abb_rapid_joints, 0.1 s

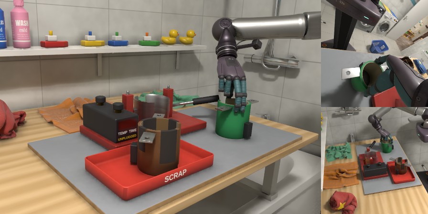R joints 37 79 84 88 -42 92 -101, 458 102 108, 0 0 -100, -86 52 0, 90, tips 15 -4 125, 24 102 125, 6 101 125, -10 40 63, -21 39 57. Torso joints 685. Camera -112 792 324, 78 -57 -26, -59 -81 4
MoveAbsJ [37.2,78.8,84.2,87.6,-42.2,91.6,-100.8], vmax, fine, tool0;
g_MoveTo 90.4;
Set_thumb [14.8,-4.2,125.3];
Set_index [24.3,101.9,125.2];
Set_middle [5.9,100.6,125.4];
Set_ring [-9.6,40.3,63.0];
Set_little [-20.8,38.9,57.3];
Set_torso [684.6];

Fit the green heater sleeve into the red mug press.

MoveAbsJ [37.3,77.7,85.1,87.4,-41.2,92.5,-100.4], vmax, fine, tool0;
g_MoveTo 75.4;
Set_thumb [15.9,24.3,127.3];
Set_index [22.3,83.6,128.2];
Set_middle [6.3,87.4,125.4];
Set_ring [-9.6,40.4,60.7];
Set_little [-20.1,39.9,54.8];
